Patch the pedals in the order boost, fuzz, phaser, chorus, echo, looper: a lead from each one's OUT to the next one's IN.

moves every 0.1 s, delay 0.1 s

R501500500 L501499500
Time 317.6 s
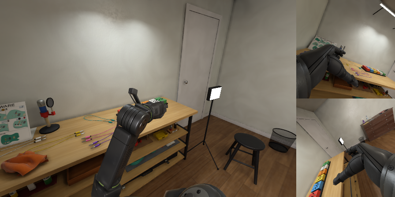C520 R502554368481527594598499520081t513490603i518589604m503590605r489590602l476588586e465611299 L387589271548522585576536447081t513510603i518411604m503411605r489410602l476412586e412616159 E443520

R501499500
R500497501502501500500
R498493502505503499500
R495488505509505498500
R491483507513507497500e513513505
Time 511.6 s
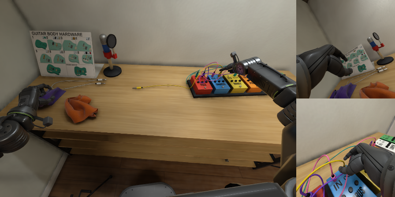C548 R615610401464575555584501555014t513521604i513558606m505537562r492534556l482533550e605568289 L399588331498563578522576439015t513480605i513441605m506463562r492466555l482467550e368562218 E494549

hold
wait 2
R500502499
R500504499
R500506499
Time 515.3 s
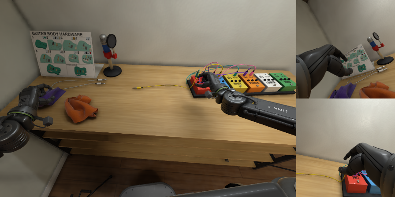C548 R556599357458564564522439576015t513520604i513559606m505537562r492534556l482533550e621566262 L399588331497563578522576439015t513480605i513441605m506463562r492466555l482467550e368563219 E494549

R440502464513481488500
R441503465513481488500
R441503465514481488500
R441503465514482488500
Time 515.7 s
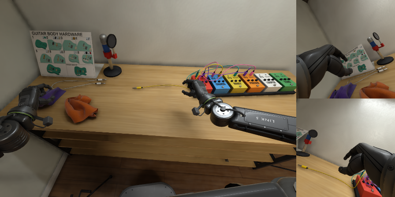C548 R538600347454562564501428570015t513520604i513559606m505537562r492534556l482533550e620569265 L399588331498563578522576439015t513480605i513441605m506463562r492466555l482467550e368563218 E494549

R441503465514482487500
R441502464513482488500
R442502465512483488500e480522523
R448502468509487491500e479520524
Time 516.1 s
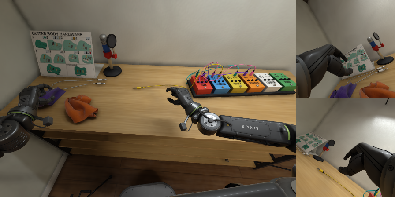C548 R519601336450559564477420555015t513520604i513559606m505537562r492534556l482533550e615577271 L399588331497563578522576439015t513480605i513441605m506463562r492466555l482467550e368563218 E494549

R457501474507491494500
R473501483504495497500
R487500491
hold
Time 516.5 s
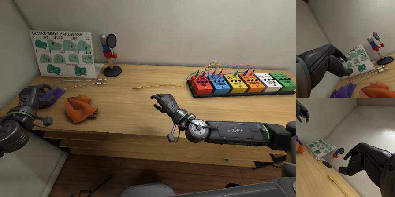C548 R503601327447557563464418544015t513520604i513559606m505537562r492534556l482533550e608584278 L399588331498563578522576439015t513480605i513441605m506463562r492466555l482467550e368563218 E494549

hold
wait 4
R501500500
hold
hold
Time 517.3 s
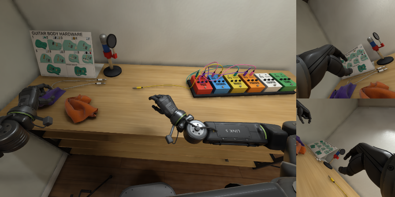C548 R502601327447557563463418544015t513520604i513559606m505537562r492534556l482533550e608584278 L399588331498563578522576439015t513480605i513441605m506463562r492466555l482467550e368563218 E494549

hold
hold
B500496499
B501488497
B501479495
